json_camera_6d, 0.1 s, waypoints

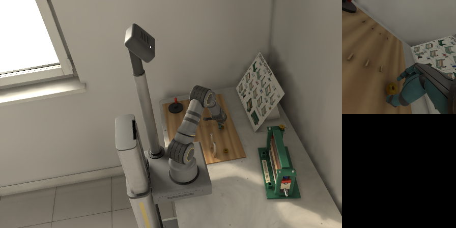R 299 66 2113, 11 73 67, 38 -66 65, 27, tips 13 12 105, 13 67 106, 5 36 62. Base. Camera 2283, -12 -73 -67
{"arm": {"position": [0.299, 0.066, 2.113], "rotation": [-0.919, -0.179, 0.351, 0.377, -0.658, 0.652], "gripper": 0.027, "thumb": [0.013, 0.012, 0.105], "index": [0.013, 0.067, 0.106], "middle": [0.005, 0.036, 0.062]}, "base": [0.000, 0.000, 0.000]}

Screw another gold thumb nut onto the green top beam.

{"arm": {"position": [0.300, 0.072, 2.118], "rotation": [-0.915, -0.187, 0.357, 0.387, -0.657, 0.647], "gripper": 0.023, "thumb": [0.013, 0.015, 0.105], "index": [0.013, 0.063, 0.106], "middle": [0.005, 0.036, 0.062]}, "base": [0.000, 0.000, 0.000]}
